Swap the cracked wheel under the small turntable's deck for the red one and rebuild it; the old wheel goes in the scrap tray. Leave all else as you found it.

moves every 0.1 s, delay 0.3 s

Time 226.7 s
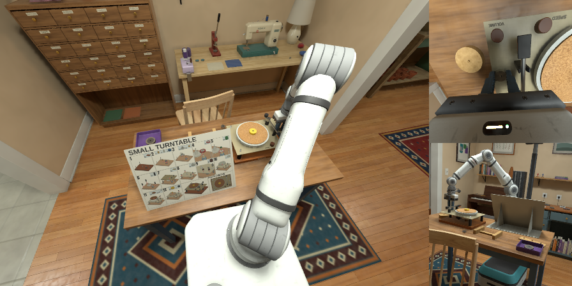C551 R592664403500600500402500482024e562545339 E489551

hold
R500501500500496500500
R500501500500475500500
R500501500500452500500
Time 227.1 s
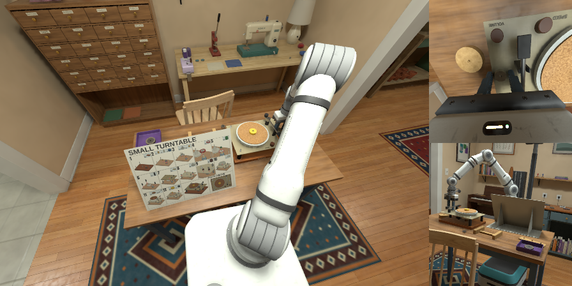C551 R592664403500600500402500482035e562545339 E489551

R500501500500440500500
R500501500500438500500
R500501500500438499500
R500501500500438499500
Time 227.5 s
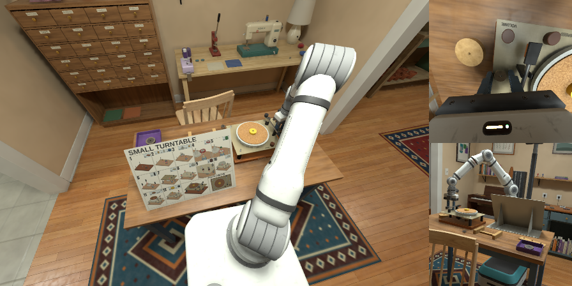C551 R592664403500600500414500449035e562545339 E489551

R500501500500438500500
R500501500499438500500
R500501500499438500500
R500501500500438500500
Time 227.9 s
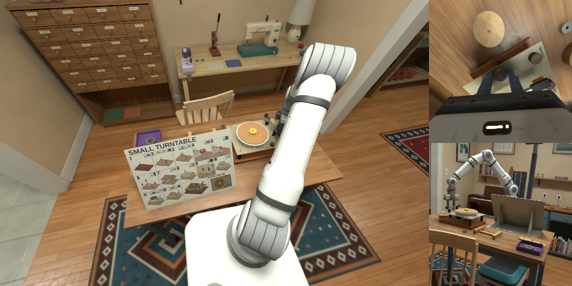C551 R592664403500600500497500400035e562545339 E489551

R500501500500438500500
R500501499500438499500
R500501500500438499500
R500500500500438500500
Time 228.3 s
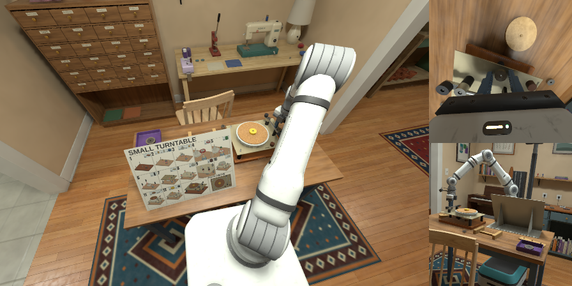C551 R592664403500600500576500435035e562546339 E489551

R500500500500438500500
R500501500500438499500
R500501500500437499500
R500501500499437499500
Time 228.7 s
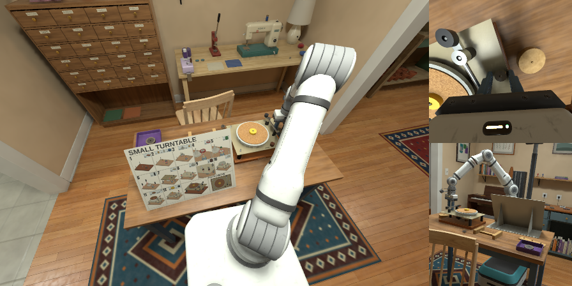C551 R592664403500600500598500519035e562545339 E489551

R500501500499438500500
R500501500500438500500
R500501500500438500500
R500501499500438499500
